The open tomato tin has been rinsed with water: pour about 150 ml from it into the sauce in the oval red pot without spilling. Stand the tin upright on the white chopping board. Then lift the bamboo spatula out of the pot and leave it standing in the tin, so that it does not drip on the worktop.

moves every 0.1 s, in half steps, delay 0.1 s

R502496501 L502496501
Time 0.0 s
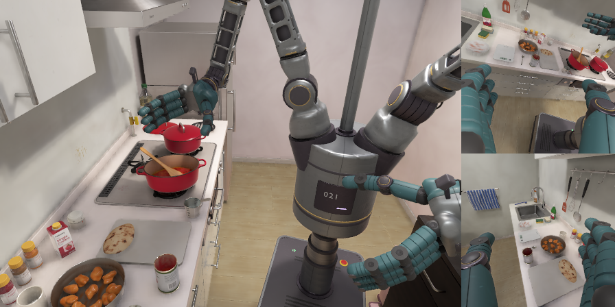C530 R450612493462523411408501539202t500381732i537616735m500616735r463616735e523487561 L568623381415544529515467593202t500620732i537383734m500383734r463383734e675510433

R502500501 L502500501
R502512501e498516500 L502512501e499518496
R502528501e498532500 L503528503e499534496
R502542501e496546501 L503544503e499548496
R502550501e485552504 L502552501e498554490
R503548503e486550503 L502550501e498552492
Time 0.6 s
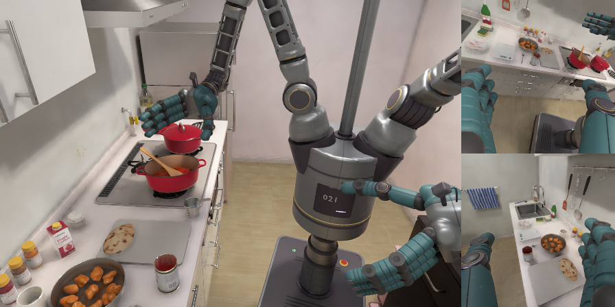C530 R450617493462523411408501539202t500381732i537616735m500616735r463616735e522492561 L568628381416545530515467593202t500620732i537383734m500383734r463383734e675515433

R503544503e494546500 L502542501e499548494
R503538503e501542498 L502536501e500544498
R505538503e502544500 L504538501e498546499
R504538501e500544500 L504542501e497548497
R502540500e498546500 L502542501e499548496
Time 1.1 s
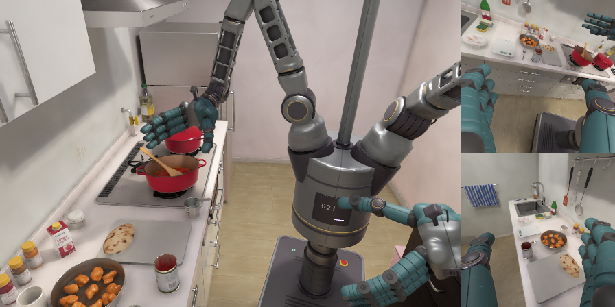C530 R450630493462523410408501539202t500381732i537616735m500616735r463616735e521506562 L568641381415544530515467593202t500620732i537383734m500383734r463383734e675529432

R500542502e498546500 L502542501e499548496
R502542501e498546500 L503542503e498548499
R503536503e508542498 L505536503e498544500
R504522501e515532496 L502522501e499536504
Re513516495 L502506501
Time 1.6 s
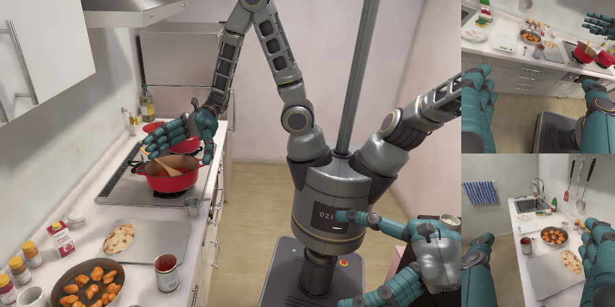C530 R450640493462523410408502539202t500381732i537616735m500616735r463616735e521515562 L568652381415544530515467593202t500620732i537383734m500383734r463383734e675538432

hold
hold
hold
hold
R501490506 L493502504t500499500i500501500m500501500r500501500
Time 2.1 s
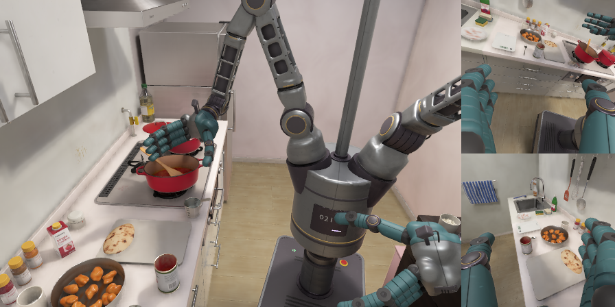C530 R450641493462523411408501540202t500381732i537616735m500616735r463616735e523517561 L568653381415544530515467593202t500620732i537383734m500383734r463383734e675540433

R499478513 L484508508t500493500i500507500m500507500r500507500
R497462521 L465516515499502502500t500488500i500512500m500512500r500512500
R495446530 L451524517t500489500i500511500m500511500r500511500
R493428539500504500500 L431532522495504503500t500491500i500511500m500511500r500511500
R489412546500508502500 L420536527493506506500t500493500i500511500m500511500r500511500
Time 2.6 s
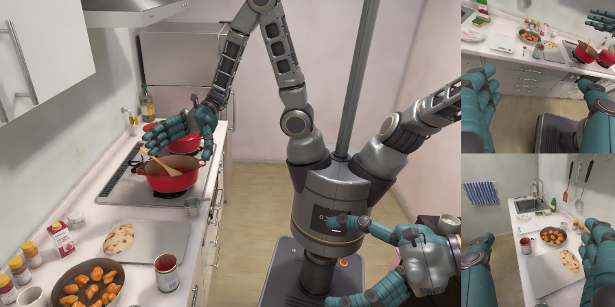C530 R449635496462523411408502540202t500381732i537616735m500616735r463616735e530515559 L561656383415544530517467593185t500608732i537395735m500395735r463395735e672542430

R490404550499512502500 L413540531491508506500t500494500i500511500m500511500r500511500
R491402552499514502500 L410542527492506508500t500494500i500511500m500511500r500511500
R489402552499516502500 L406540528490506509500t500493500i500511500m500511500r500511500
R489400552499516502500 L405542531490506509500t500492500i500511500m500511500r500511500
R488400551499516502500e582494465 L405540531489508507500t500491499i500511500m500511500r500511500e444542467
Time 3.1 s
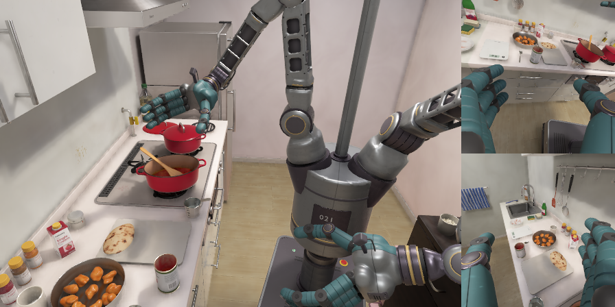C530 R445613509453524415413502549202t500381732i537616735m500616735r463616735e555509552 L539667390415540534525474593157t500598733i537413735m500413735r463413735e662551421

R489402552497516503500e573498463 L407540530489508507500t500491499i500510500m500510500r500510500e440546468
R488404551497514503500e563502465 L404540529488506509500t500490499i500505500m500505500r500505500e441548470
R490408548499514502500e557504471 L404542529490506509500t500490500i500503500m500503500r500503500e443554469
R490418542499510502500e542502477 L404540529490506509500t500489500e441556472
R492432535499508502500e525502485 L406540528490506509500t500495501i500505500m500505500r500505500
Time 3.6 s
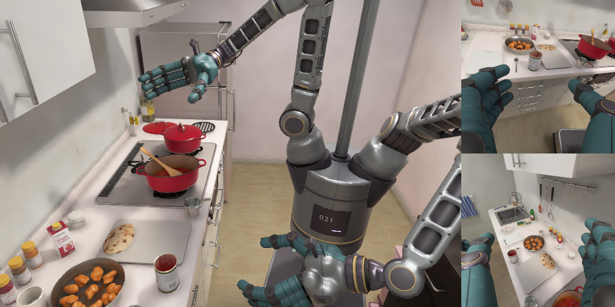C530 R442590521442524422420502560202t500381732i537616735m500616735r463616735e574508542 L515678398416537539535484592131t500584732i537425735m500425735r463425735e647563413

R494454526 L406544528487506507500t500499500i500501500m500501500r500501500
R498470517 L404542529488506509500t500500499
R502486508 L406542528490506509500t500488500i500504500m500504500r500504500
R503494503 L408544528492504508500t500497500i500499500m500499500r500499500
L410544529491502506500
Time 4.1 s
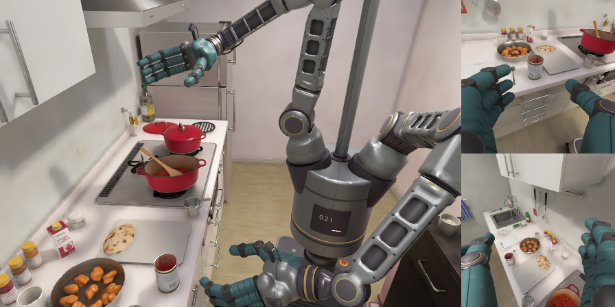C530 R440579527439524425422501563202t500381732i537616735m500616735r463616735e578509540 L488690406417534544545495589118t500575732i537429735m500429735r463429735e627583406

L416544528493500506500
L428540527495500503500e443552502
L445536520e452542504
L464526513
L479516507
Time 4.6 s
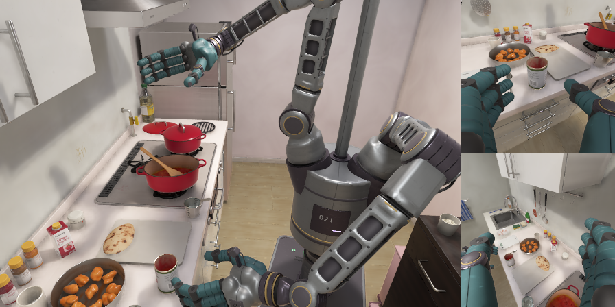C530 R440579527439524424422501563202t500381732i537616735m500616735r463616735e579509540 L470700412418533546549499587121t500576732i537427735m500427735r463427735e615593407

L493506504
hold
hold
hold
hold
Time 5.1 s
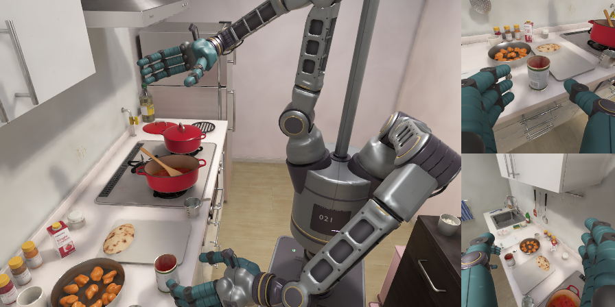C530 R440579527439523424422501563202t500381732i537616735m500616735r463616735e578509540 L467703413417533545547500588121t500576732i537427735m500427735r463427735e613596407

hold
hold
R507492502 L504492501
L506492500
hold
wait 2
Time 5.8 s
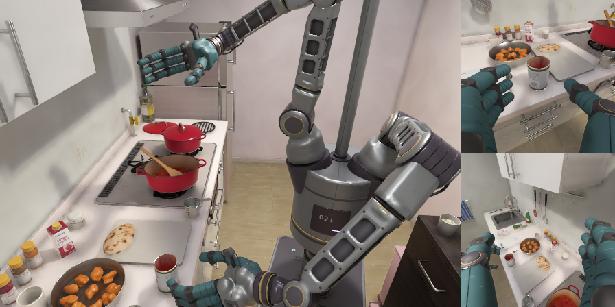C530 R440579527439523424422501563202t500381732i537616735m500616735r463616735e579509540 L468703413417534544547500588121t500576732i537427735m500427735r463427735e614595407

L497500503t500497500i500504500m500504500r500504500
L491504506t500496500i500505500m500505500r500505500
L478512512t500496500
R504496501 L469518516t500496500i500505500m500505500r500505500
L456524524t500496500i500505500m500505500r500505500
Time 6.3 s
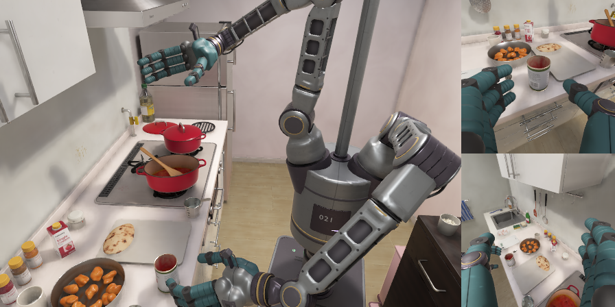C530 R440579527439523424422501563202t500381732i537616735m500616735r463616735e579509540 L466704413417534545547500588114t500573732i537431735m500431735r463431735e612597407

L449528527t500496500i500505500m500505500r500505500
L446528530t500495500i500505500m500505500r500505500
L445526528t500495500i500505500m500505500r500505500
L451520527t500495500i500505500m500505500r500505500
L458514523t500495500i500505500m500505500r500505500e467526515
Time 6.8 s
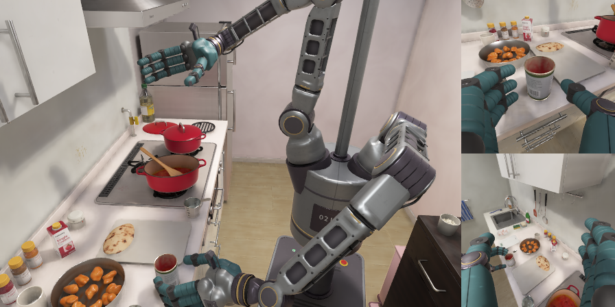C530 R440579527439523424422501563202t500381732i537616735m500616735r463616735e579509540 L453712420417533546548499588101t500567732i537438735m500438735r463438735e602607410

L471508518t500495500i500505500m500505500r500505500e476516512
L484504510t500495500i500505500m500505500r500505500e487510507
L495500503t500495500i500505500m500505500r500505500e492510502
Lt500495500i500505500m500505500r500505500e496506501
Lt500495500i500505500m500505500r500505500
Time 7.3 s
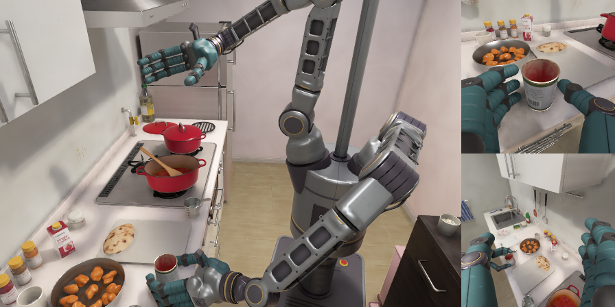C530 R440579527439523424422501563202t500381732i537616735m500616735r463616735e579509540 L446715423417533545547500588087t500561732i537445735m500445735r463445735e596611412

Lt500495500i500505500m500505500r500505500
Lt500495500i500506500m500506500r500506500
Lt500499500i500506500m500506500r500506500
Lt500501500i500506500m500506500r500506500
Li500506500m500506500r500506500
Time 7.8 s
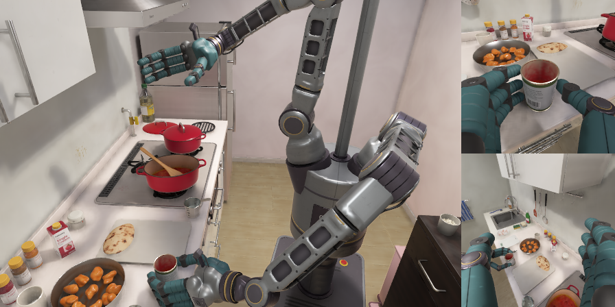C530 R440579527439523424422501563202t500381732i537616735m500616735r463616735e579509540 L445715423417534544547500588073t500555732i537453735m500453735r463453735e596610412

Li500506500m500506500r500506500
Li500506500m500500499r500506500
Li500506500r500501500
Lt500499500i500501500m500501500r500501500
Lt500493499i500502499m500505500r500503499
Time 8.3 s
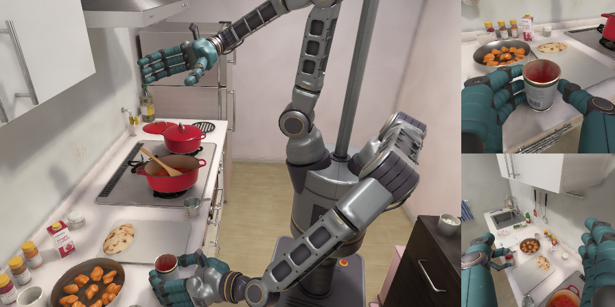C530 R440579527439523424422501563202t500381732i537616735m500616735r463616735e579509540 L445715423417534544547500588072t500557732i537461735m500457734r463460735e596610412

L503490503t500488498i500504498m500507499r500506498
L503482503t500485497i500507498m500508498r500508498
L501462506
L497440513i500507498r500508498
L491420531500504502500
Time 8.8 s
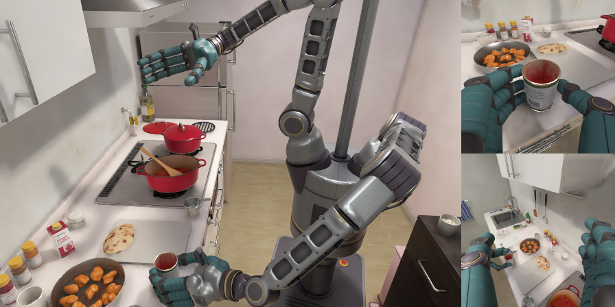C530 R440579527439523424422501563202t500381732i537616735m500616735r463616735e579509540 L445711424417533544547500588068t500555732i537461735m500459734r463460735e598606412

L483412554500510500500
L476416574500514500500e469440539
L468424587498516500500e460450543
L467436595496516501500
L466444600492516502500
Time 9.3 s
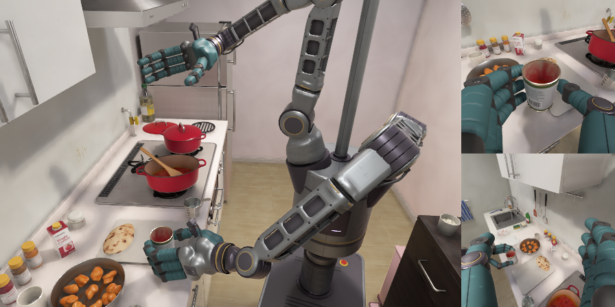C530 R440579527439523424422501563202t500381732i537616735m500616735r463616735e579509540 L441694437420534550553500585068t500555732i537462734m500459734r463460735e594594418

L465450604485516504500
L464456608477516506500
L464462610471516507500
L464466610467514508500
L464468608468514510500
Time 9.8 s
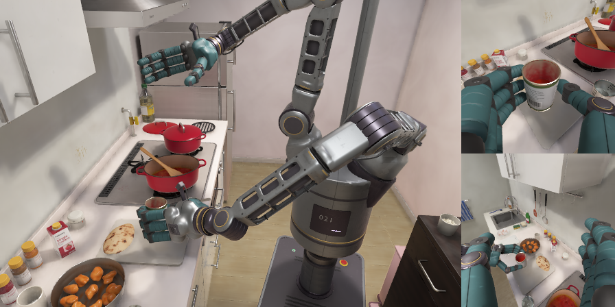C530 R440579527439523424422501563202t500381732i537616735m500616735r463616735e579509540 L430683466427540554565517574068t500555732i537462734m500459734r463460735e584581432

L465472612468514510500e461464564
L464474610468514510500
L465476614468514512500
L465480612470514512500
L466484610470516514500
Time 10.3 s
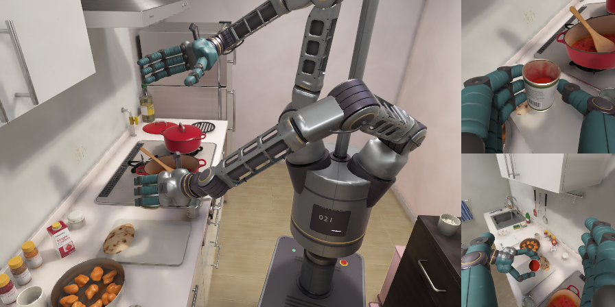C530 R440579527439523424423501563202t500381732i537616735m500616735r463616735e580509540 L421678491429548551570540559068t500555732i537462734m500459734r463460735e577574444

L465484612471516516500
L465486612471514516500
L465488612471514516500
L464488610471514518500
L469492603475510517500
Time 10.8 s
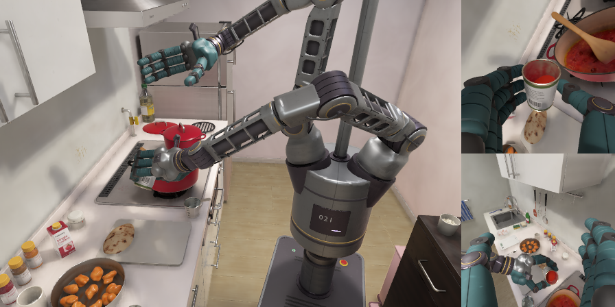C530 R440579527439523424423501563202t500381732i537616735m500616735r463616735e580509540 L411676522430553548570563534068t500555732i537462734m500459734r463461734e566573462

L473492587485506512500
L481492565492504508500
L488494542
L495496522
L500494506
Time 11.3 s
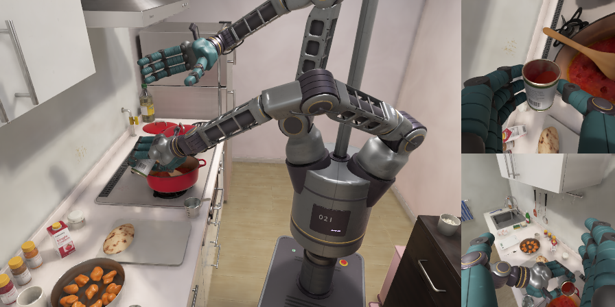C530 R440579527439523424422501563202t500381732i537616735m500616735r463616735e580509540 L405675539428553545567571522068t500555732i537462734m500459734r463461734e561575470

L502494500500500500500
L504494499
hold
hold
L502496501497502503500
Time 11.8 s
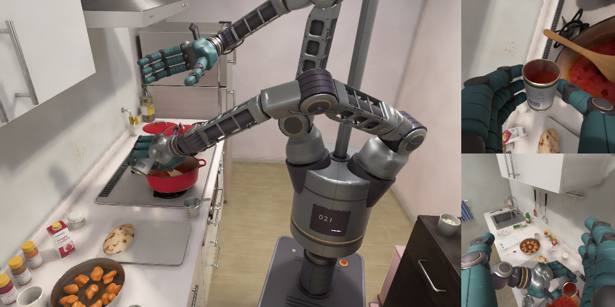C530 R440579527439523424422501563202t500381732i537616735m500616735r463616735e580509540 L404675540428553546567571523068t500555732i537462734m500459734r463461734e561575470

L501496504493504504500
L500496506487508507500
L498496509482510511500
L500496506481514513500
L500494508479514514500
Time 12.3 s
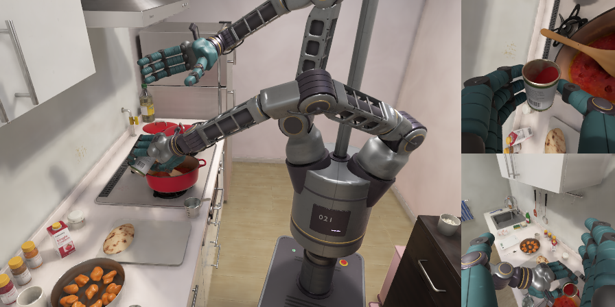C530 R440579527439523424422501563202t500381732i537616735m500616735r463616735e580509540 L403675540428553545564575514068t500555732i537462734m500459734r463461734e560575471

L500494506481514513500
L501494510484512510500
L501496506486510510500
L501494506488510509500
L503496505487508507500
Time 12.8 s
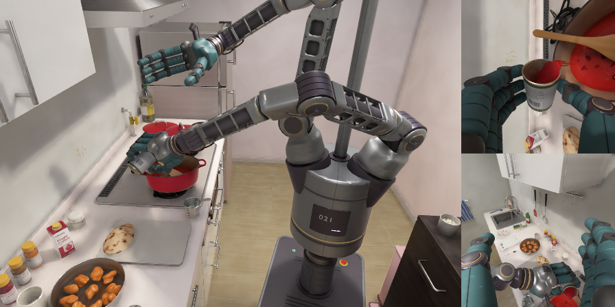C530 R440579527439523424422501563202t500381732i537616735m500616735r463616735e580509540 L403675542428553545557582494068t500555732i537462734m500459734r463461734e559577471

L503492505487508507500
L502492508488510509500
L502494508486510510500
L504496507485510508500
L504492507487510507500
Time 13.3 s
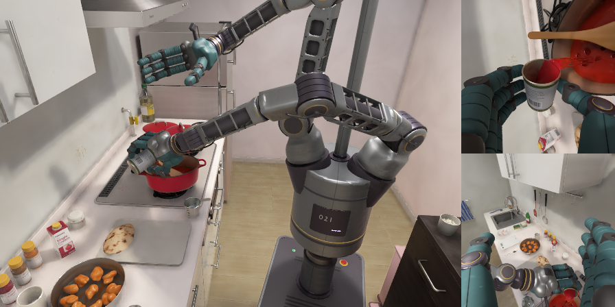C530 R440579527439523424422501563202t500381732i537616735m500616735r463616735e580509540 L402675543428553545549585480068t500555732i537462734m500459734r463461734e559577471

L503492505487508507500
L504494507488510509500
L504494509486510510500
L504496507486510510500
L504494507487510507500
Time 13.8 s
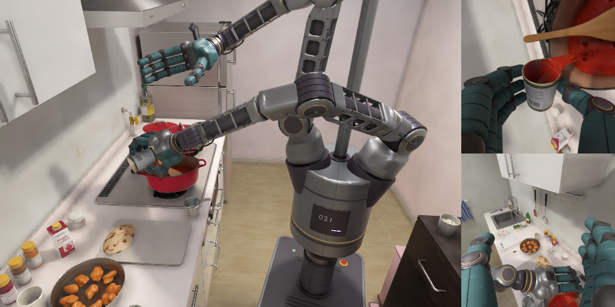C530 R440579527439523424422501563202t500381732i537616735m500616735r463616735e580509540 L403675545428553545541585466068t500555732i537462734m500459734r463461734e559577471

L506496507487510507500
L504492507486510510500
L506494509486510510500
L506494507489508507500
L506496507491506504500
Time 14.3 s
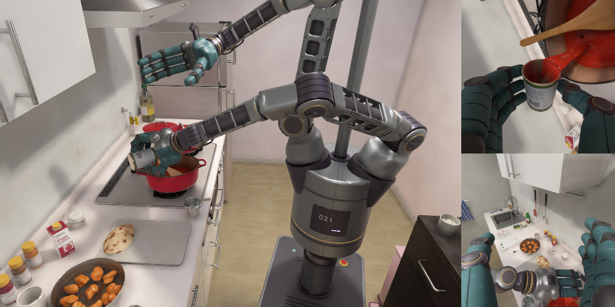C530 R440579527439523424422501563202t500381732i537616735m500616735r463616735e580509540 L403674547428553545530582452068t500555732i537462734m500459734r463461734e559577471

hold
hold
hold
hold
hold
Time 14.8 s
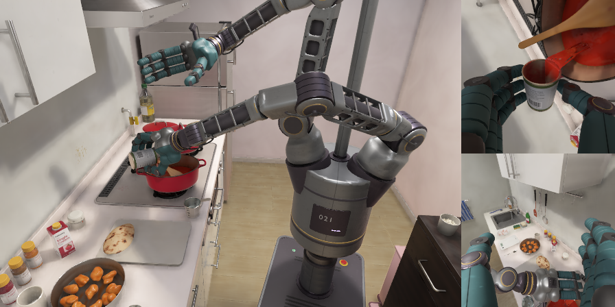C530 R440579527439523424422501563202t500381732i537616735m500616735r463616735e580509540 L403674547428553545528581449068t500555732i537462734m500459734r463461734e559577472

hold
L503496503
hold
L503496503
hold
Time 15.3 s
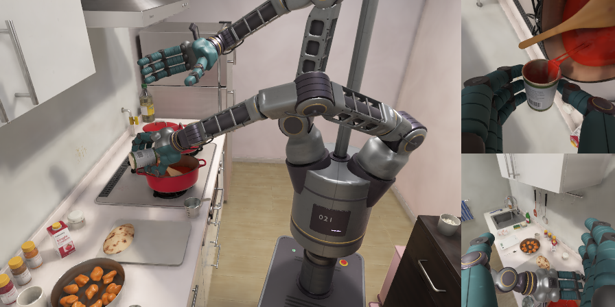C530 R440579527439523424422501563202t500381732i537616735m500616735r463616735e580509540 L403674548428553545528581449068t500555732i537462734m500459734r463461734e559577472

hold
hold
L504496499504498499500
L503496495508494498500
L500496492513490495500
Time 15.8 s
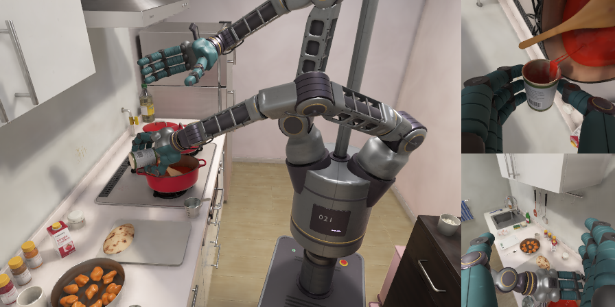C530 R440579527439523424422501563202t500381732i537616735m500616735r463616735e580509540 L403674548428553545528581450068t500555732i537462734m500459734r463461734e559577472

L500496492516488490500
L499498490521484486500
L501498489527482483500e497498511
L503498487529478482500e496498509
L502496485529478482500e498496509
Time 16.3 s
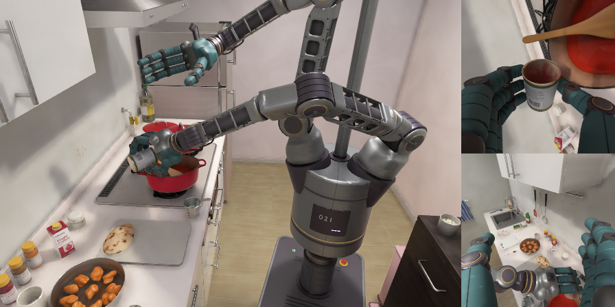C530 R440579527439523424422501563202t500381732i537616735m500616735r463616735e580509540 L403675545428553545542585467068t500555732i537462734m500459734r463461734e559577471

L503498487529478482500e498498507
L503498489529480482500e498500507
L506498490529480482500e498498507
L508498492529478482500e500496508
L511496493529478482500
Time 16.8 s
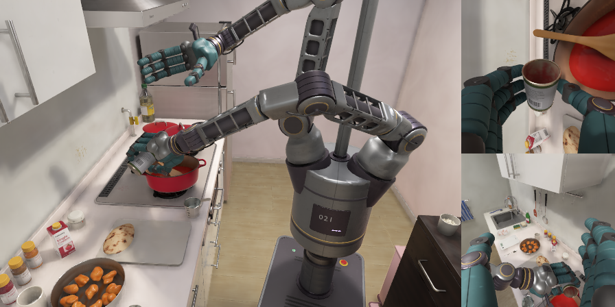C530 R440579527439523424422501563202t500381732i537616735m500616735r463616735e580509540 L403675541428553545560580502068t500555732i537462734m500459734r463461734e560576471

L513498486529480482500
L520492456527486483500
L527488419525492483500
L529486397528496480500
L529494397531498478500
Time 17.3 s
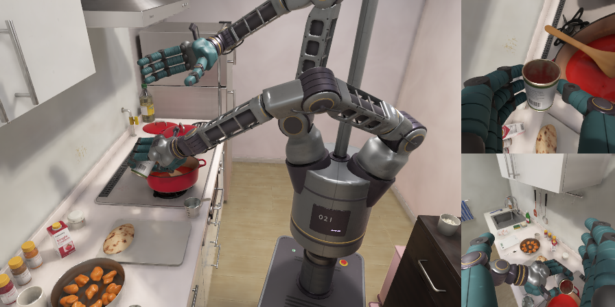C530 R440579527439523424422501563202t500381732i537616735m500616735r463616735e580509540 L406674533429553547568568527068t500555732i537462734m500459734r463461734e563573468

L527500404533498477500
L528506406533496477500e499526471
L528512406535494477500e496540462
L528516406536496478500e495554456
L528524408534496481500e494566452
